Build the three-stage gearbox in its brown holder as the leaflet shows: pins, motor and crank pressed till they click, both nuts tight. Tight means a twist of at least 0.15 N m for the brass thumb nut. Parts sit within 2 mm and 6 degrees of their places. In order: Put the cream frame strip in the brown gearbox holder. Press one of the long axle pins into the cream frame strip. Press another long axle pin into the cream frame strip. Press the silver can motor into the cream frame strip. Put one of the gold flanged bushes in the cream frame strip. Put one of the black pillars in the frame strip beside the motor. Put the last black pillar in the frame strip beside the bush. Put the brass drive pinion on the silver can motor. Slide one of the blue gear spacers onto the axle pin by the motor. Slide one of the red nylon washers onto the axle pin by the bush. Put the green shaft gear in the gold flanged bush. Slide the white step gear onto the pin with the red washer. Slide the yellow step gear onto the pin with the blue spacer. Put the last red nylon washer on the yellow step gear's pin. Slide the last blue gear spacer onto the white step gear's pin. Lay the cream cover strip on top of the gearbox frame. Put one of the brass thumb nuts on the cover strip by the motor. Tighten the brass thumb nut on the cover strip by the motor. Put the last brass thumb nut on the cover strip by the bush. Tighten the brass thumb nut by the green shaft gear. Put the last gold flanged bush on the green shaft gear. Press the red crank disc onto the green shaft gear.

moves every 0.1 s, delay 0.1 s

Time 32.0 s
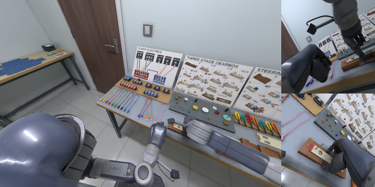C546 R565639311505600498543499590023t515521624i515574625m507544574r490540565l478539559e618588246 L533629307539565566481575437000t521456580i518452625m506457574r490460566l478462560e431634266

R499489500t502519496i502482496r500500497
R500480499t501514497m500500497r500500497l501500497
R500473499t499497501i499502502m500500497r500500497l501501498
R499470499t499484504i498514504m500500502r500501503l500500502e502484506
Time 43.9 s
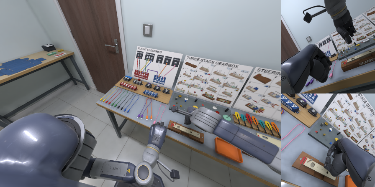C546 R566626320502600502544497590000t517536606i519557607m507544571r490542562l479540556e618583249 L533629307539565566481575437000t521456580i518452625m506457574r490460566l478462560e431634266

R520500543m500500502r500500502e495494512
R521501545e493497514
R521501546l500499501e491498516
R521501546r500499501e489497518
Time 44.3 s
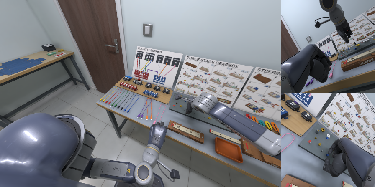C546 R576627341502600502544497590006t517532606i518562607m507544574r490542565l478540558e615580256 L533629307539565566481575437000t521456580i518452625m506457574r490460566l478462560e431634265

R522500547e487497520
R522500547l501499501e485497521
R521501545r500499501e482497523
R519501540e481497522
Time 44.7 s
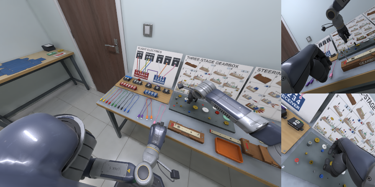C546 R586628362502600502544498590006t517532606i518562607m507544574r490540566l479539559e608578265 L533629307539565566481575437000t521456580i518452625m506457574r490460566l478462560e431634265

R516501534e481498520
R511503525e484500515
R507506516e488502510
R504505507e494502505
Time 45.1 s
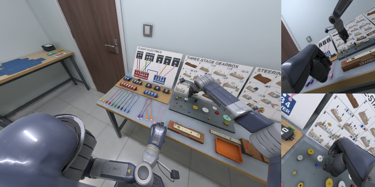C546 R591630373502600502544497590006t517532606i518562607m507544574r490540566l479539560e601578272 L533629307539565566481575437000t521456580i518452625m506457574r490460566l478462560e431634265

R501501502
R500499499501500500500
R499499499
R499500499
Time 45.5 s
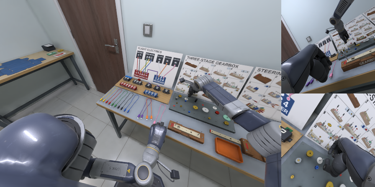C546 R592630374502600503544497590006t517532606i518562607m507544574r490540566l479539560e601578272 L533629307539565566481575437000t521456580i518452625m506457574r490460566l478462560e431634265

R499505499
R500511499
R500513499
R499511499
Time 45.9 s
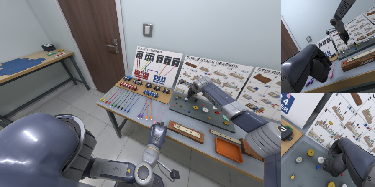C546 R592634374502600503544497590006t517532606i518562607m507544574r490540566l479539560e601580272 L533629307539565566481575437000t521456580i518452625m506457574r490460566l478462560e431634265

R499507499
R499504499
R500502499
hold
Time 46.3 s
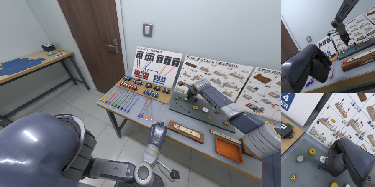C546 R592636374502600503544497590006t517532606i518562607m507544574r490540566l479539560e600581272 L533629307539565566481575437000t521456580i518452625m506457574r490460566l478462560e431634265

hold
R499499499
Rt500504500i500496501
Rt500505500
Ri500495500
Ri501494500
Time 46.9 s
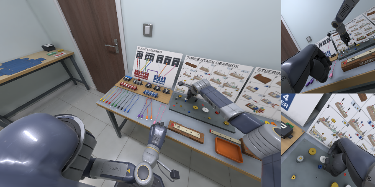C546 R592637374502600503544497590001t517536606i518559608m507544574r490540566l479539560e600581272 L533629307539565566481575437000t521456580i518452625m506457574r490460566l478462560e431634265

Ri501494500
Ri501495500
Rt500502500i500496499
Rt500503500
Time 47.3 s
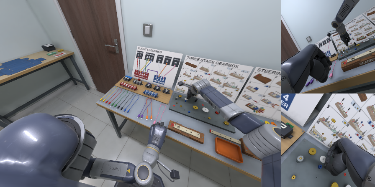C546 R592637374502600503544497590000t517537606i519553608m507544574r490540566l479539560e600581272 L533629307539565566481575437000t521456580i518452625m506457574r490460566l478462560e431634265

Rt500504500
Rt500500499
Rt501502498i501497498m500500499r500500499l500500499
Rt501503497i501495497m500500497r500500497l500500497
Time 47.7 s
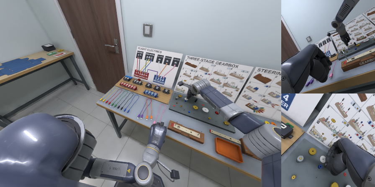C546 R592636374502600503544497590000t517538607i519552608m507544574r490540566l479539560e600581272 L533629307539565566481575437000t521456580i518452625m506457574r490460566l478462560e431634265

Rl501500497
Rm500500497r500500497
R500495499m500500497r500500497l501501497
R500491499m500500497
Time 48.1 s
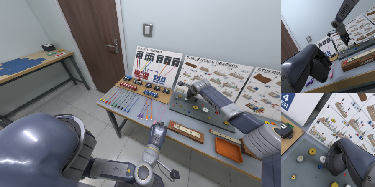C546 R592636374502600503544497590000t517538606i519551608m507544571r490540563l479539557e600581272 L533629307539565566481575437000t521456580i518452625m506457574r490460566l478462560e431634265

R499489499m500500497r500500497
R499488499m500500497r500501497l500501498
R500484499
R500480499m500500497
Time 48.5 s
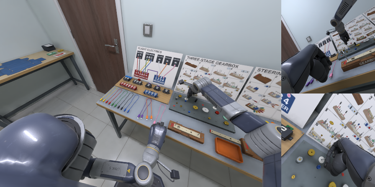C546 R592632374502600503544497590000t517538606i519551608m507544567r490540559l479540554e601579272 L533629307539565566481575437000t521456580i518452625m506457574r490460566l478462560e431634265

R499476498r500501499l500501499e502486502
R498474496
R496480489
R492487482r500501499
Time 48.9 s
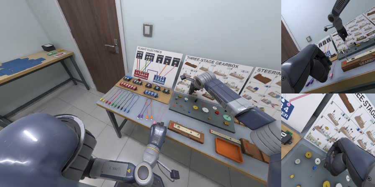C546 R591622373502600503544496590000t517538606i519551608m507544565r490541558l479541552e603574271 L533629307539565566481575437000t521456580i518452625m506457574r490460566l478462560e431634265

R488493474
R484495467e516498484
R481496461
R480495457
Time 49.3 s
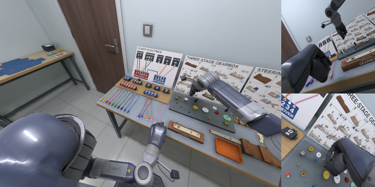C546 R585619361502600504544496590000t517538606i519551608m507544565r490542558l479541552e610574264 L533629307539565566481575437000t521456580i518452625m506457574r490460566l478462560e431634265

R480496456
R480496456e512499483
R479496457e510498485
R479496457e508500487
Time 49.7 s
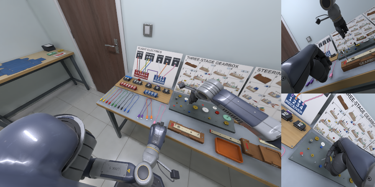C546 R577617342502600504544496590000t517538606i519551608m507544565r490542558l479541552e616574256 L533629307539565566481575437000t521456580i518452625m506457574r490460566l478462560e431634265

R479497456e507500488
R480497457e505501490
R481497459e504501492
R482499463e503500495
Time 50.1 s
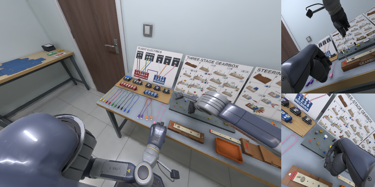C546 R569616324502600504544496590000t517538606i519551608m507544565r490542558l479541552e619575251 L533629307539565566481575437000t521456580i518452625m506457574r490460566l478462560e431634265

R485503471
R489507479
R494515487
R497522494
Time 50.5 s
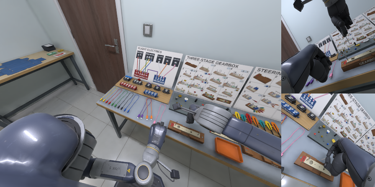C546 R563617313502600504544496590000t517538606i519551608m507544565r490542558l479541552e619577250 L533629307539565566481575437000t521456580i518452625m506457574r490460566l478462560e431634265

R498522498
R499517499
R499509500
hold
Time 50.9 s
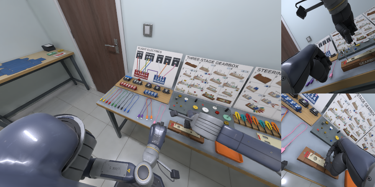C546 R563626312502600503544497590000t518538606i519551608m507544565r490542558l479541552e619581248 L533629307539565566481575437000t521456580i518452625m506457574r490460566l478462560e431634265

hold
R500499499
R500500499e501497499
R500504499e500500499
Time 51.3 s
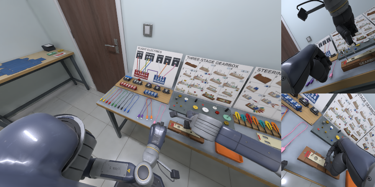C546 R563627312501600503544497590000t518538606i519551608m507544565r490542558l479541552e619581248 L533629307539565566481575437000t521456580i518452625m506457574r490460566l478462560e431634265

R501509499e500503498
R501510499e500504497
R500507500
R500505500
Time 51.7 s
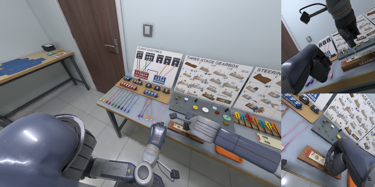C546 R563631312501600503544497590000t518538606i519551608m507544565r490542558l479541552e619583247 L533629307539565566481575437000t521456580i518452625m506457574r490460566l478462560e431634265

R500503500
hold
hold
R499502499t500505498i501495497
R499503499t500509496i502492495
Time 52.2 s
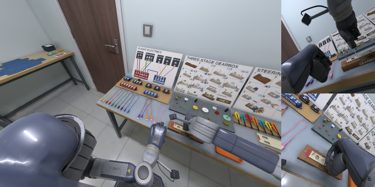C546 R563631312502600503544496590000t518538606i519551608m507544565r490542558l479541552e619583247 L533629307539565566481575437000t521456580i518452625m506457574r490460566l478462560e431634266

R499504499t501512494i503489493m500501499
R499505499r500501499l500500499
R500506499
R500507499m500500499
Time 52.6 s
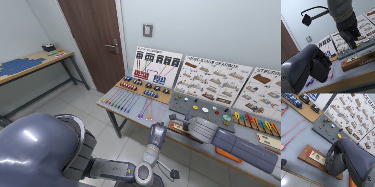C546 R563632313501600504544496590000t517538606i519551608m507545564r490543557l478541552e619584247 L533629307539565566481575437000t521456580i518452625m506457574r490460566l478462560e431634266

R500507499r499500499
R499508498
hold
R499505498
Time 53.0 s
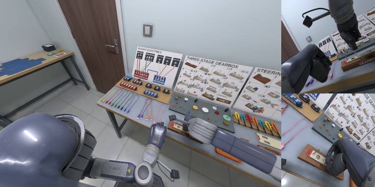C546 R563633313502600504544496590000t517538606i519551608m507545563r490543556l478541551e619585247 L533629307539565566481575437000t521456580i518452625m506457574r490460566l478462560e431634266

hold
hold
R499502498t500509496i502490494
R499499498t500508497i502492495
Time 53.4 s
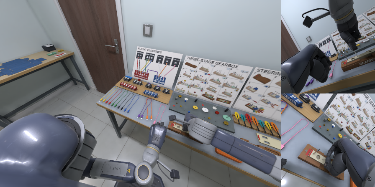C546 R563633313501600503544496590000t517538606i519551608m507545563r489543556l478541551e619585247 L533629307539565566481575437000t521456580i518452625m506457574r490460566l478462560e431634266

Rt500506497i501493495
R499499499i501494496
Rt500505498
hold
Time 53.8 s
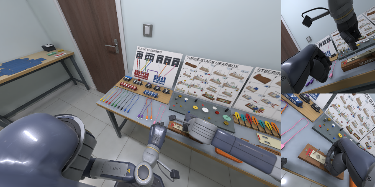C546 R563633312502600503544497590000t517538606i519551608m507545563r489543556l478541551e619584247 L533629307539565566481575437000t521456580i518452625m506457574r490460566l478462560e431634266

Rt500503498i501496497
Rt500501499i500499499
Rt500499500i500501500
Rt500498500i500502500
Rt500496500i499505500m500500501r500500501
Rt500494501i499509500m500499505r500498504l500499504
Rt500497500m500500506r500499503l500499503
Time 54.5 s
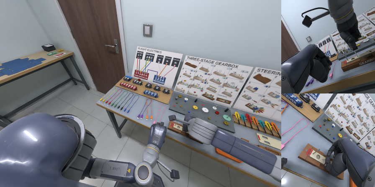C546 R563633312501600503544497590000t517535606i519555608m507545564r490542557l478541551e619584247 L533629307539565566481575437000t521456580i518452625m506457574r490460566l478462560e431634266

Rm499500506r500498507l501497504
Rm499500506l501499504
Rl501499504
Rm500500502r500500502
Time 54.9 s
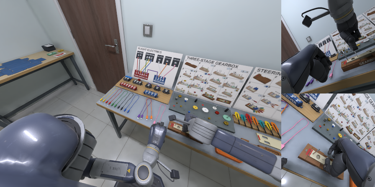C546 R563633312502600503544497590004t517533606i518561608m506544571r490540564l479539557e619584247 L533629307539565566481575437000t521456580i518452625m506457574r490460566l478462560e431634266

Rm500500502r500500502l500500502
hold
R499498499t501499500
R499492499
R500485500t500499500e501492503
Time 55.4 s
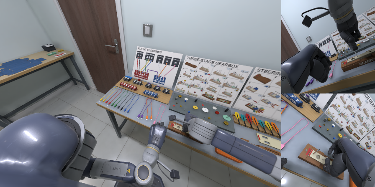C546 R563632312501600503544497590005t518533606i518561608m506544574r490540566l478539559e619584247 L533629307539565566481575437000t521456580i518452625m506457574r490460566l478462560e431634266

R502481501e503488502
R505481502e504488499
R513487506
R521495511
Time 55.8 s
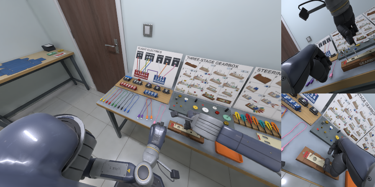C546 R564625313502600503544496590005t517532606i518561608m506544574r490540566l478539559e620580247 L533629307539565566481575437000t521456580i518452625m506457574r490460566l478462560e431634265

R530500516
R536501519
R541502521e507495483
R543502523
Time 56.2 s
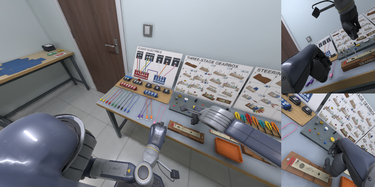C546 R579625321501600503544497590005t517532606i518561608m506544574r490540566l478539559e623578239 L533629307539565566481575437000t521456580i518452625m506457574r490460566l478462560e431634266

R544502523
R543501523
R544502523e501497498
R543502524e500495503
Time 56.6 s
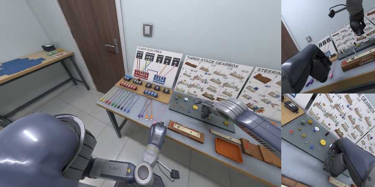C546 R598626331501600503544497590005t517532606i518561608m506544574r490540566l478539559e624577237 L533629307539565566481575437000t521456580i518452625m506457574r490460566l478462560e431634266

R543501524
R543501524
R543502523
R541502522
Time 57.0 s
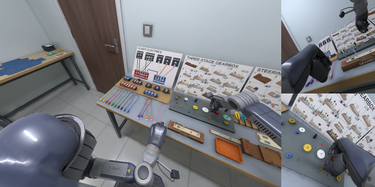C546 R618627342501600503544497590005t517532606i518561608m506544574r490540566l478539559e623577240 L533629307539565566481575437000t521456580i518452625m506457574r490460566l478462560e431634265

R537501520e494499517
R531502517e494498517
R522504513e494500514
R514506508
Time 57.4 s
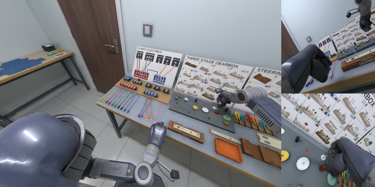C546 R633628350501600503544497590005t517532606i518561608m506544574r490540566l478539559e620577247 L533629307539565566481575437000t521456580i518452625m506457574r490460566l478462560e431634265

R507504503
hold
hold
hold
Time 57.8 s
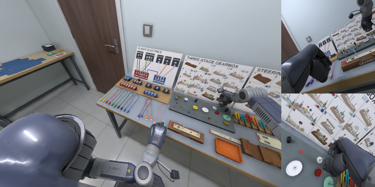C546 R636630352501600503544497590005t517532606i518561608m506544574r490540566l478539559e620578248 L533629307539565566481575437000t521456580i518452625m506457574r490460566l478462560e430634265

R499506500
R499512501
R498513500
R498510499
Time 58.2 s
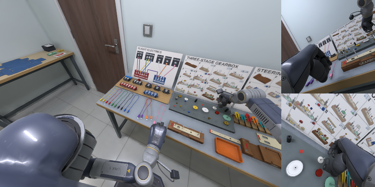C546 R636634352501600503544497590005t517532606i518561608m506544574r490540566l478539559e619580248 L533629307539565566481575437000t521456580i518452625m506457574r490460566l478462560e431634265

R499507499
R500504499
R499502500
hold
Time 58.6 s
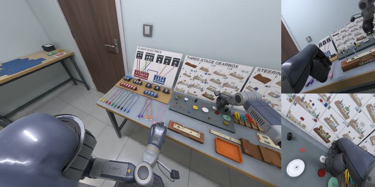C546 R636637352502600503544497590005t517532606i518561608m506544574r490540566l478539559e619581248 L533629307539565566481575437000t521456580i518452625m506457574r490460566l478462560e431634265

hold
hold
Rt500505500i500495500
hold
Ri500495500
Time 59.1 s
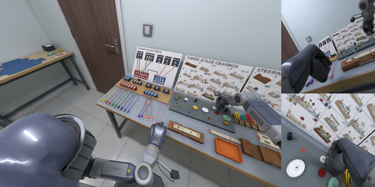C546 R636637352501600503544497590000t517535606i518558608m506544574r490540566l478539559e619581249 L533629307539565566481575437000t521456580i518452625m506457574r490460566l478462560e431634265

Ri501495500
Rt500501500i501495500
Rt500497500i500497499
Rt500500499i500497498m500500499r500500499l501500499
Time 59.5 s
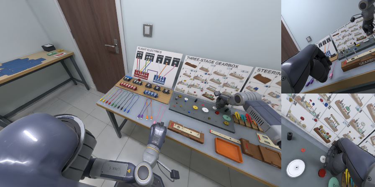C546 R636637352502600503544497590000t517537606i519553608m506544574r490540566l478539559e619581249 L533629307539565566481575437000t521456580i518452625m506457574r490460566l478462560e431634265

Rt500501500i500498499m500500501r501500500l501500500
Rt500504500i500498500
Rt500504501m500500501r500500501
Rt500504500
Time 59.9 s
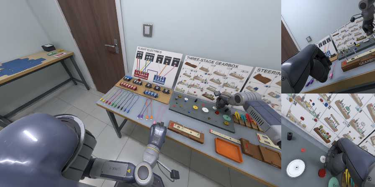C546 R636637352502600503544496590000t517539606i519552608m506543574r491540566l479539559e619581249 L533629307539565566481575437000t521456580i518452625m506457574r490460566l478462560e431634265

Rt500501499
Rt501502498i501496498m500500498r500500498l500501498
Ri501495497m500500497r500500497l500500497
R499499499t501504498m500500497
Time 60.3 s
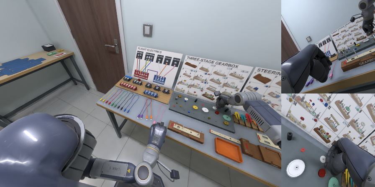C546 R636637352502600503544496590000t518538606i519552608m506543573r490540565l479539558e619581249 L533629307539565566481575437000t521456580i518452625m506457574r490460566l478462560e431634265

R499495499m500500497r500500497l501500498
R499491499m500500497r500500497l501501498
R499489499t500503498i500497498m500500497l501501498
R499488499t500503499m500500497r500501498l500501498
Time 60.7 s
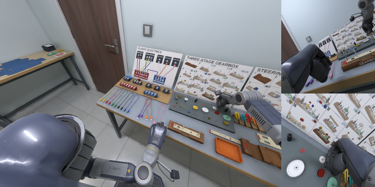C546 R636634352502600503544496590000t518538606i519552608m506544569r490540561l479540555e619580248 L533629307539565566481575437000t521456580i518452625m506457574r490460566l478462560e431634265

R500484499
R499479500
R498475499l500500501e502487501
R496474497e503485500
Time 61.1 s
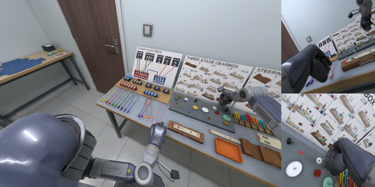C546 R636626352501600503544496590000t517538607i519552608m507544567r490541560l479540554e620576248 L533629307539565566481575437000t521456580i518452625m506457574r490460566l478462560e430634265

R490480493e504490496
R482488489e505495491
R474493483e506497487
R467495479e507496483
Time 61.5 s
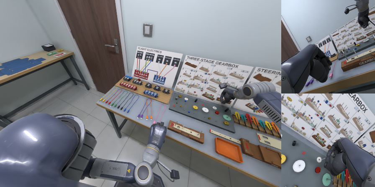C546 R629620348502600503544496590000t517538607i519552608m507544567r490541560l479540555e622573243 L533629307539565566481575437000t521456580i518452625m506457574r490460566l478462560e430634265

R462496476
R460496475
R459496475t500503498m500500501
R458497474i501497498m500501500l500500499e503497490
